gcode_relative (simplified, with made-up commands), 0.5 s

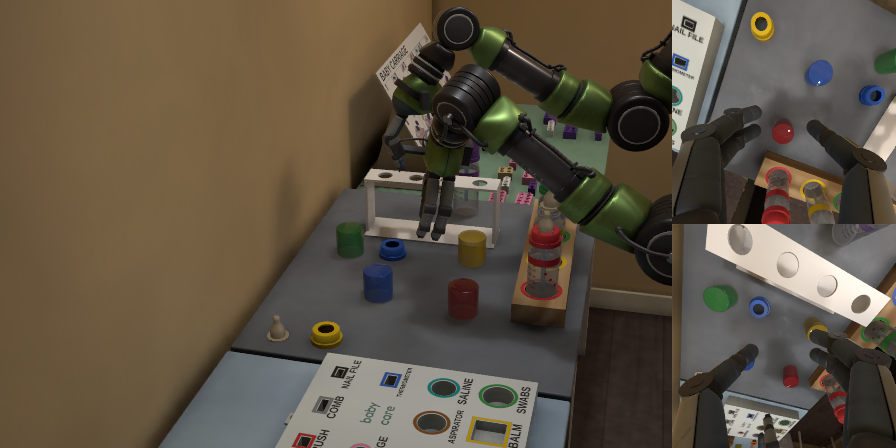R 615 -92 186, -6 7 -100, -87 -49 2, 56, tips 0 -37 145, 12 36 147, -12 36 146. L 560 116 174, 20 9 -98, 31 -95 -2, 50, tips 0 34 145, 12 -32 147, -12 -33 147. Base. Camera 285 1402 831, 28 -85 -45, -96 -29 -5

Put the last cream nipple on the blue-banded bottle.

T1 G91 G1 X96.9 Y20.9 Z-61.6 A2.8 B0.9 C-3.9 S56.0
T2 G91 G1 X89.7 Y46.6 Z-28.9 A-1.3 B2.2 C18.8 S49.7
